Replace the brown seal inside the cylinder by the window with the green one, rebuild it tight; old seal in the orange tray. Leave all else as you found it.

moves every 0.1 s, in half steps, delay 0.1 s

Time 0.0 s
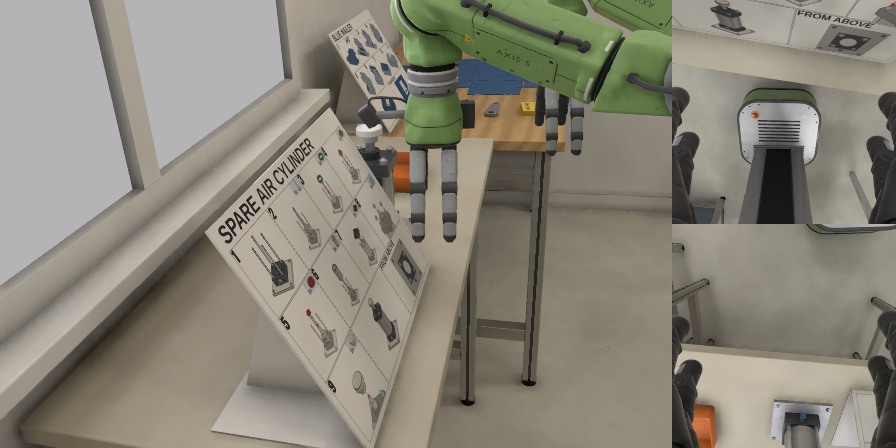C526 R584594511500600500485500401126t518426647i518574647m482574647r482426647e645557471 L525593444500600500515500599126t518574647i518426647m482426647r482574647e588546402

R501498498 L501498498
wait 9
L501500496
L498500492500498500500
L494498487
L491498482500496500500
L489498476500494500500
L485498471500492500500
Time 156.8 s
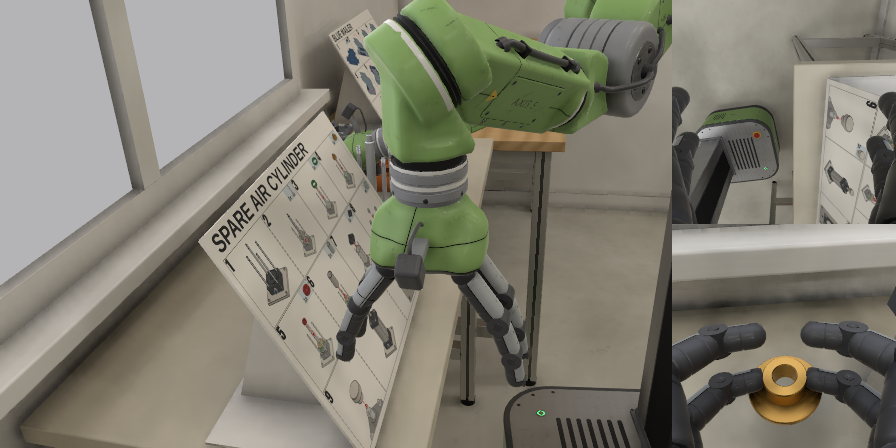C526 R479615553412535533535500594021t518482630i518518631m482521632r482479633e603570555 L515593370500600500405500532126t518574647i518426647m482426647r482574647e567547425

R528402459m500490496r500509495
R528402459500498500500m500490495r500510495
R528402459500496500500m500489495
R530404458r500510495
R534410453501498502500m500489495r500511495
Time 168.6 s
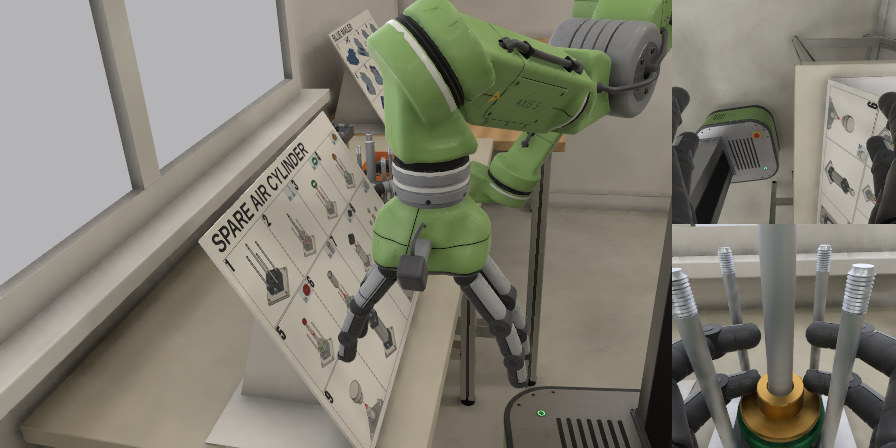C526 R502615517404509527528500596027t518479630i518522631m482521630r482477631e607572550 L515593370500600500405500532126t518574647i518426647m482426647r482574647e567547425

R534498474
R549500484m500499500
R538498504m500495498
R506498521m500494498
R469500530m500497499
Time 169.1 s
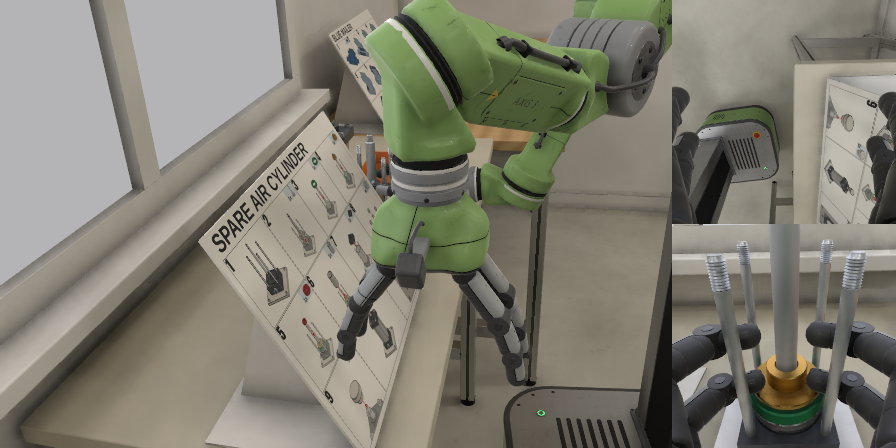C526 R508615514404509527527499596027t518479630i518522631m482522631r482478631e609572550 L515593370500600500405500532126t518574647i518426647m482426647r482574647e567547425

R456500521
R467500501m500501500
R497500482
R534498472
R549500484
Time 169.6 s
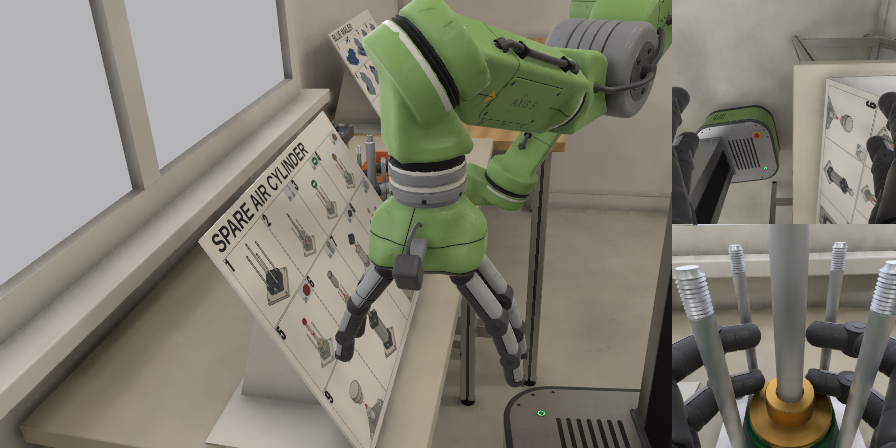C526 R502616515404509528528499596027t518479630i518522631m482524632r482478631e606572548 L514593370500600500405500532126t518574647i518426647m482426647r482574647e567547425

R540498503m500495498
R506498521m500494498
R469500530m500497499
R456500521m500499499
R467500501m500501500
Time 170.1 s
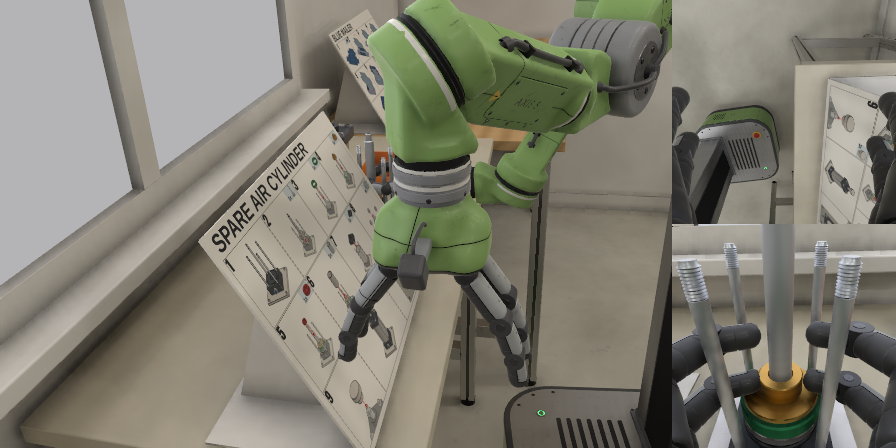C526 R504615516404509527527500596027t518479630i518522631m482521630r482476631e608572551 L515593370500600500405500532126t518574647i518426647m482426647r482574647e567547425

R497500482
R534498474
R547500482
R533498499m500495498
R511496509m500494498
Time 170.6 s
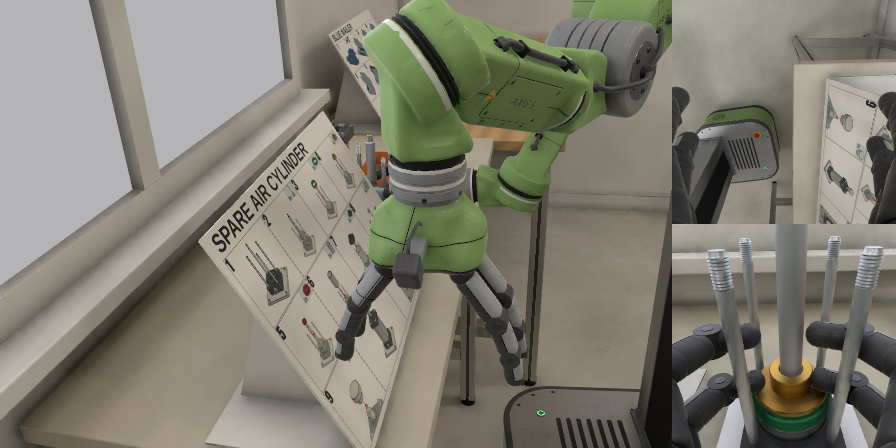C526 R507616513404509527527499596027t518479630i518522631m482525631r482478631e608572549 L514593370500600500405500532126t518574647i518426647m482426647r482574647e567547425

hold
hold
Rm500501500
Rm500501500
R505500503
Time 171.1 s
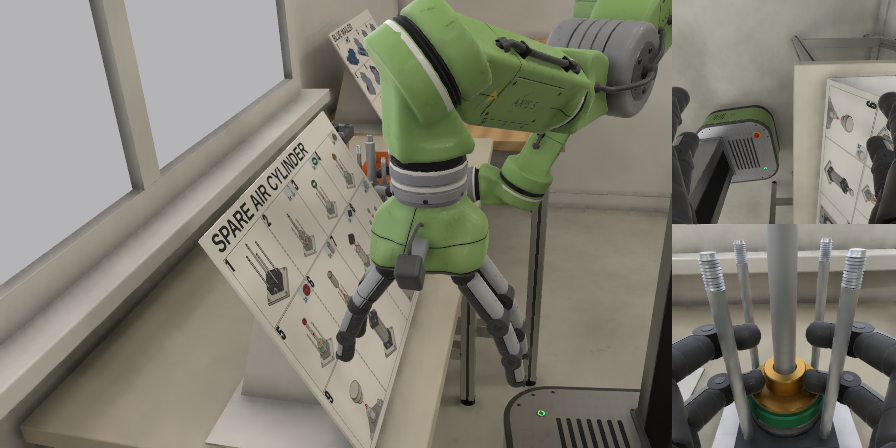C526 R507616514404509527527499596027t518479630i518522631m482521630r482479631e609572550 L514593370500600500405500532126t518574647i518426647m482426647r482574647e567547425

R509500508
R498500513
R471498521
R457498518
R467500501
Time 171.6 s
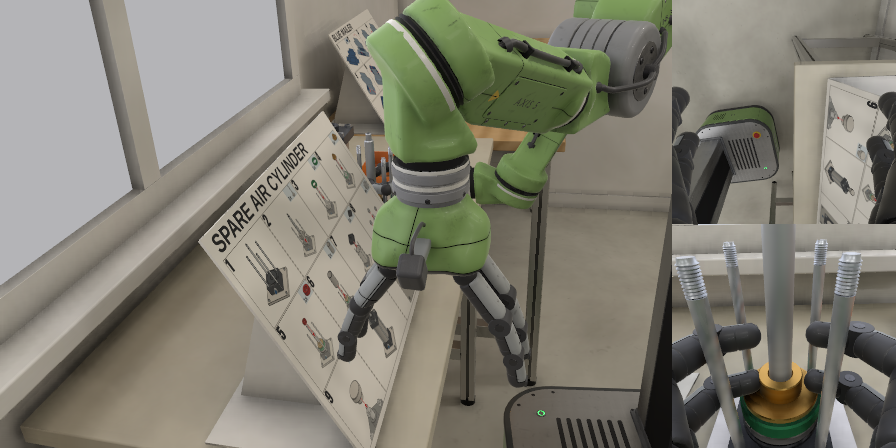C526 R504616516404509527527500596027t518479630i518522631m482521630r482476631e608572551 L515593370500600500405500532126t518574647i518426647m482426647r482574647e567547425

R497500482r500504499
R534498472r500502499
R545498481t500498500i500501500m500501500r500499500
R525496501
R498496513498486501500t500499500i500501500m500496498r500498500
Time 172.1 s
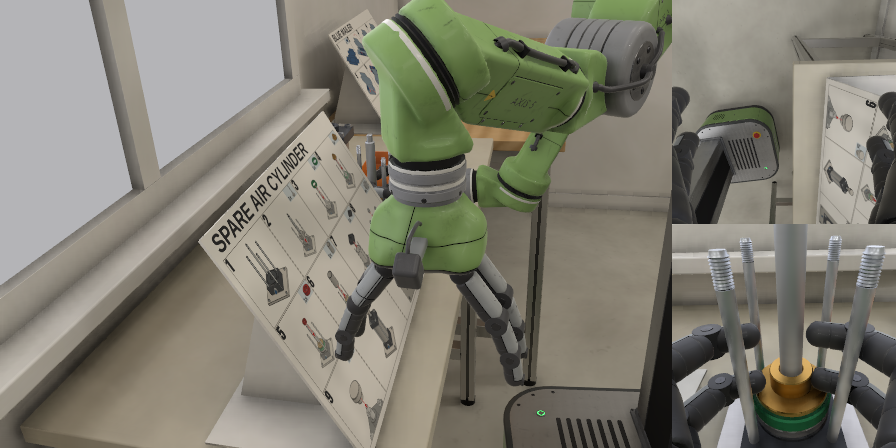C526 R507616513404509527527499596028t518478630i518522631m482525632r482479631e607572549 L514593370500600500405500532126t518574647i518426647m482426647r482574647e567547425

R484496515498456501500
R488504510500444500500
R500518506500462500500
R505524503501498502500
R502516499501538502500
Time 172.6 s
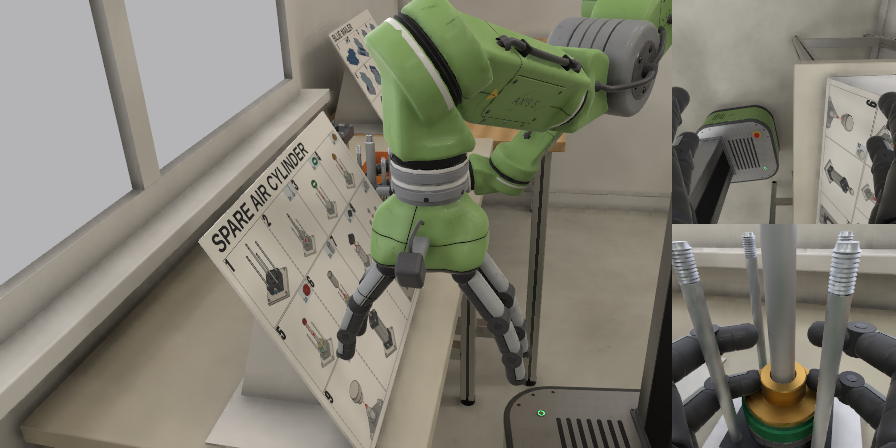C526 R504617515400509500500500600030t518477630i518523631m482523630r482476631e616573560 L515593370500600500405500532126t518574647i518426647m482426647r482574647e567547425

R502516499502566499500
R504516501501574498500
R505516503499570496500
R505514505499550496500r500498502e426458394
Rr500496502
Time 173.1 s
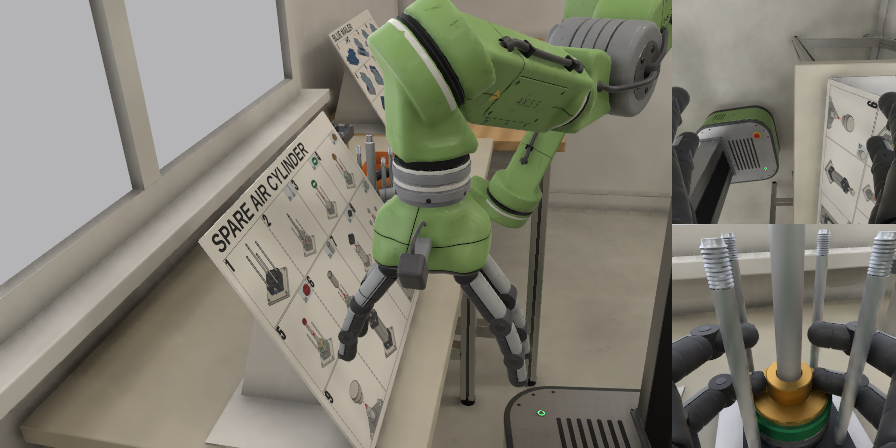C526 R504617515413508549549500587030t518477630i518523631m482526632r482480629e599569537 L515593370500600500405500532126t518574647i518426647m482426647r482574647e566547425

R509502510m500495498r500496503
R509490510m500494497r500495503
R504488507500478500500m500495497
R501490502501446502500
R503494503499426502500r500501500
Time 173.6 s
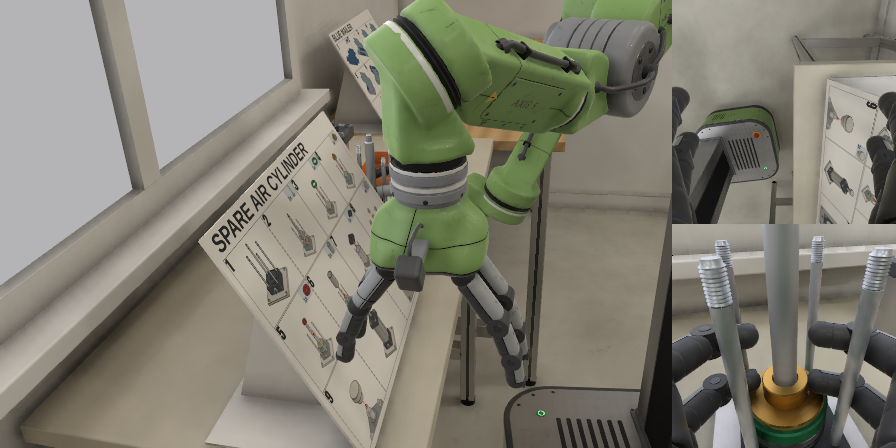C526 R504616516411510544544499590030t518477630i518523631m482522630r482475632e598568537 L514593370500600500405500532126t518574647i518426647m482426647r482574647e567547425

R502494501499420502500r500502499
R506508500501438502500
R508522498
R503522497501514502500m500500501r500502499
R500516500501552502500
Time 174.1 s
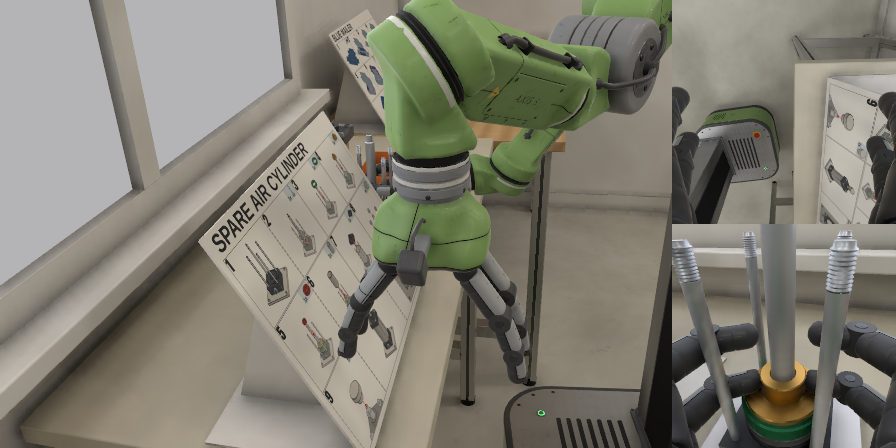C526 R504617515400508500500500600030t518477630i518523631m482522629r482477631e616572559 L515593370500600500405500532126t518574647i518426647m482426647r482574647e567547425

R502516501500572500500
R503516503499574498500
R505516505501564496500
R509514508499540496500m500495497r500498502
R510510507r500497502
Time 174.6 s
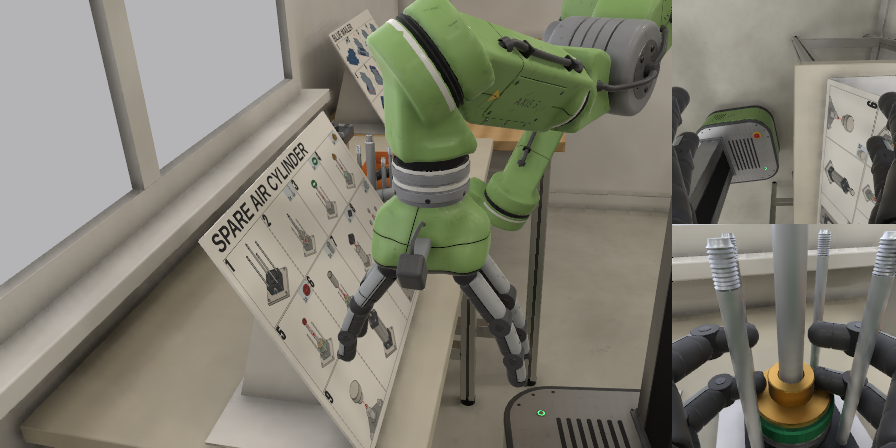C526 R504617515414508551551500586030t518477630i518523631m482526633r482479629e597567535 L515593370500600500405500532126t518574647i518426647m482426647r482574647e567547425

R511496509m500494496r500496502
R509488508499496498500m500494495r500497502
R503488503500466500500r500498501
R502490501501444502500
R507494502501456502500m500497499r500501500
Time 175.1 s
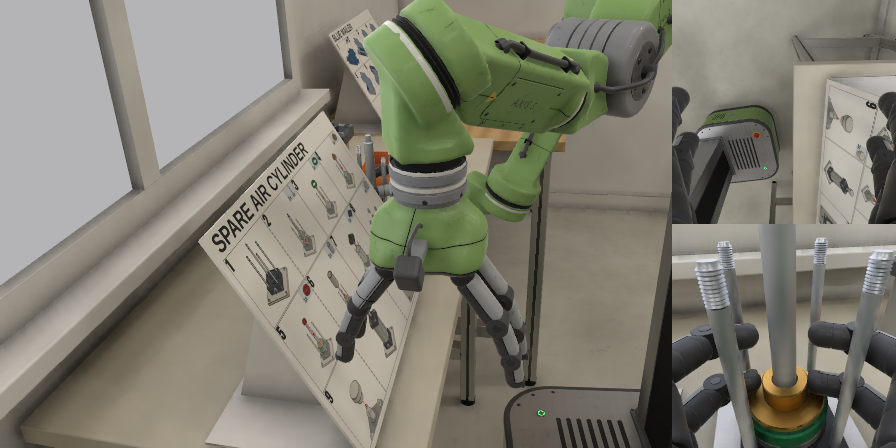C526 R504616516409510540540499592030t518477630i518523631m482522629r482476631e600569539 L514593370500600500405500532126t518574647i518426647m482426647r482574647e567547425

hold
Rm500499500r500502499
Rm500499501
R500500500m500500501r500502499
hold
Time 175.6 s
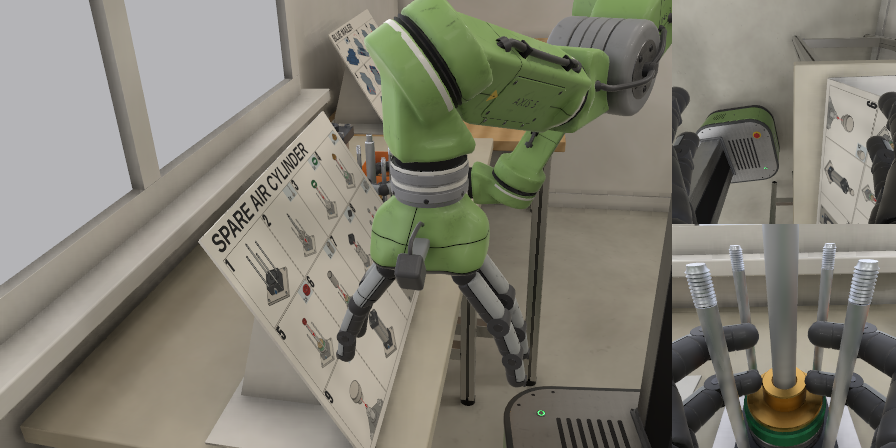C526 R504615515404509527527499596030t518477630i518523631m482522629r482477631e607571549 L514593370500600500405500532126t518574647i518426647m482426647r482574647e566547425

R503482503m500499501
R503456503
R501426502
R501402502m500501500
R502388501e522492525
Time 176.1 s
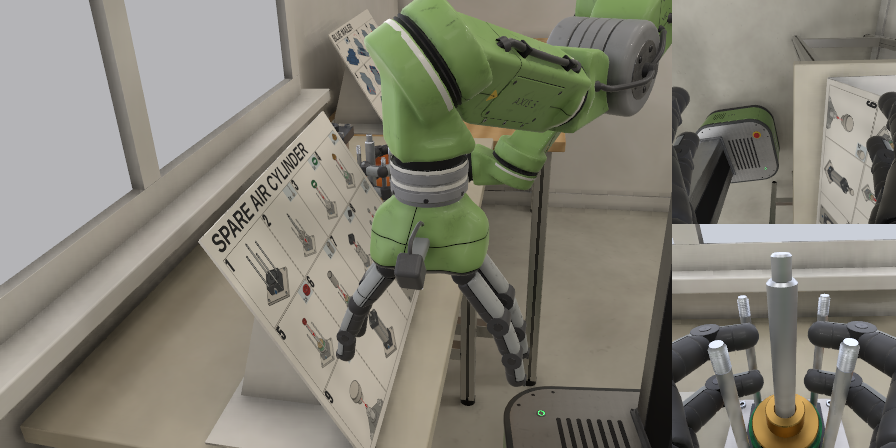C526 R504605515404509527527499596030t518477630i518523631m482521630r482477631e610570552 L515593370500600500405500532126t518574647i518426647m482426647r482574647e567547425

R502384501e516490520
R509404502500500500500e513490515
R517434501499500498500m500501500r500499500e512492513
R534484501498498494500t500494500i500506500m500507500r500494500
R549532498497496488500t500492500i500508500m500508500r500492500
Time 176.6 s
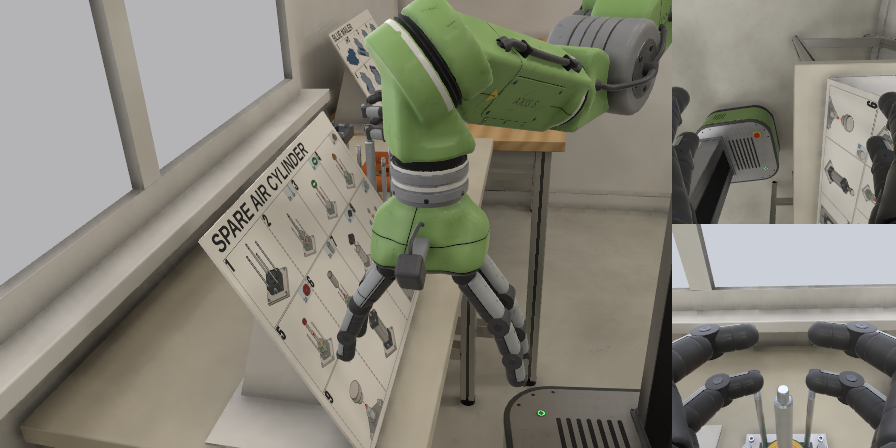C526 R506582515404511526527499596030t518477630i518523631m482523630r482477631e615567558 L515593370500600500405500532126t518574647i518426647m482426647r482574647e567547425

R564568498496496485500
R572584498495494483500i500503500
R572590498495494481500
R570592497495494481500
R562594497496494485500
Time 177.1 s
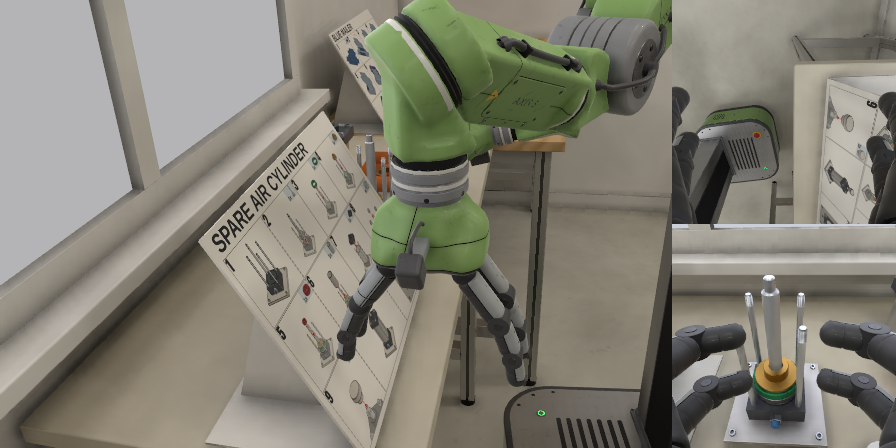C526 R523601514406526521522500598045t518469630i518530631m482530630r482469631e619568565 L515593370500600500405500532126t518574647i518426647m482426647r482574647e567547425

R549602498498496486500
R532596501497498490500
R517580501
R507552502
R502524501
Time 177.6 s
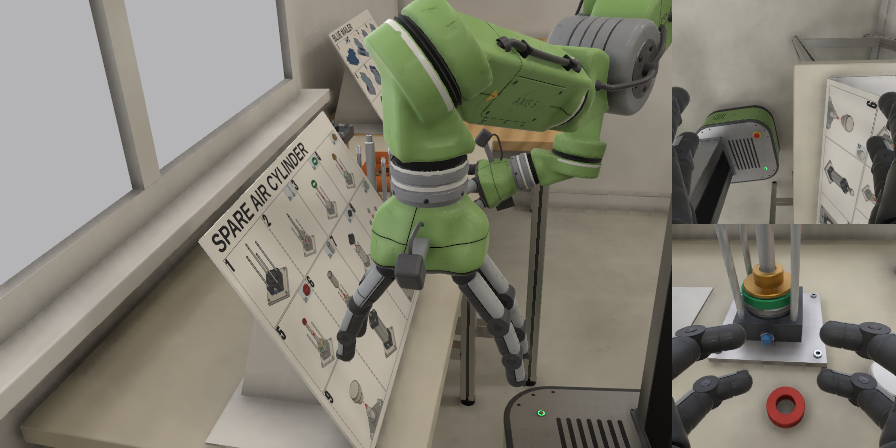C526 R532625513408533518519500598045t518469630i518530631m482531630r482469631e619570566 L515593370500600500405500532126t518574647i518426647m482426647r482574647e567547425

hold
R502498501
hold
hold
R502514501
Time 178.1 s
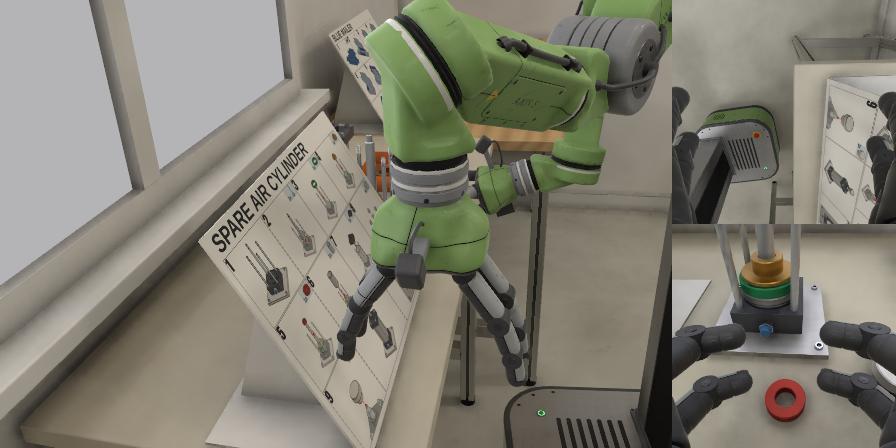C526 R532626513408534518519500598045t518469630i518530631m482531630r482469631e618570565 L515593370500600500405500532126t518574647i518426647m482426647r482574647e567547425

R502528501
R502534501
R500532500
R501520502
hold
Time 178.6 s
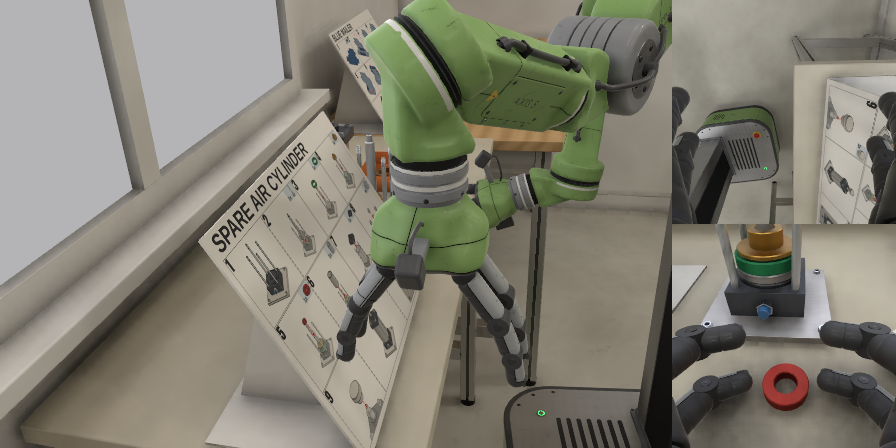C526 R532633513408534518519500598045t518469630i518530631m482531630r482469631e617571562 L515593370500600500405500532126t518574647i518426647m482426647r482574647e567547425

R502500501
Rt500501500i500497500m500497500r500503500
Rt500506500i500495500m500495500r500505500
Rt500507500i500495500r500505500
R502498501i500495500m500495500r500505500
Ri500495500m500495500r500505500
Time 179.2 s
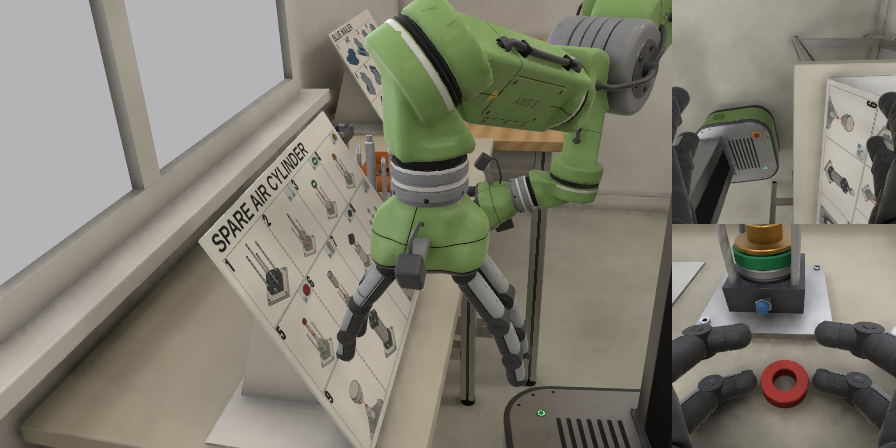C526 R532633513408534518519500598036t518474630i518526631m482527630r482473631e617572562 L515593370500600500405500532126t518574647i518426647m482426647r482574647e567547425

Rt500501500m500495500r500504500
Rt500502500m500500501r500501500
Rt500501500m500499500
Rt500501499i500495498m500494498r500506498
Rt500504497i500489495m500488494r500512495
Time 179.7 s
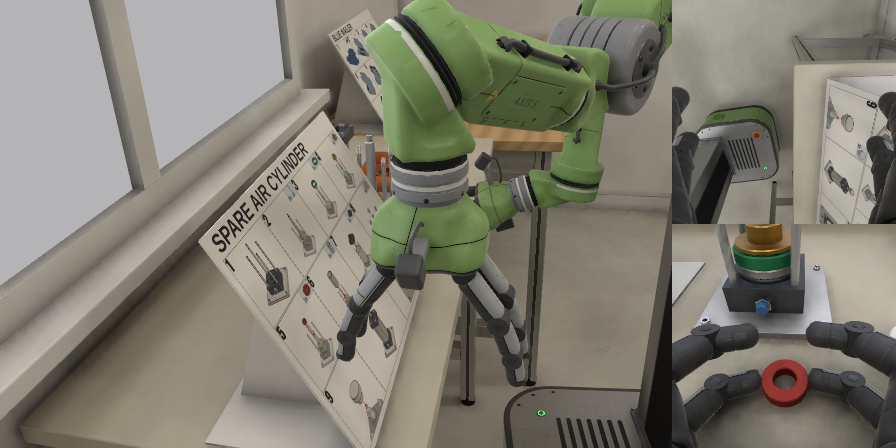C526 R532633513408534518519500598028t518477630i518521631m482524631r482476631e617572562 L515593370500600500405500532126t518574647i518426647m482426647r482574647e567547425

Rt500507496i500486493m500485492r500516492
Rt500505498i500492496m500487494r500513494
Rt500498503i500509504m500499501r500501501
Rr500500502
hold
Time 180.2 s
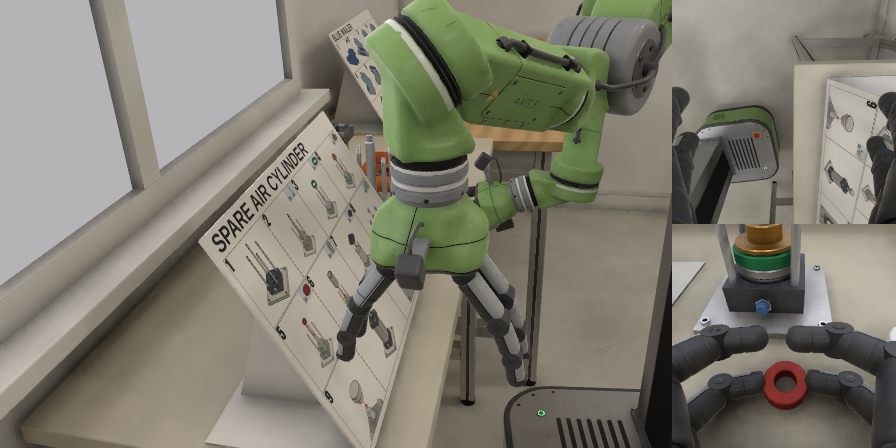C526 R532633513408534518519500598012t518483628i518511626m482522630r482479630e617572562 L515593370500600500405500532126t518574647i518426647m482426647r482574647e567547425

hold
R502478501t500499500m500497499
R501452502
R494426502500500500500r500503499
R488410503m500496499r500503498
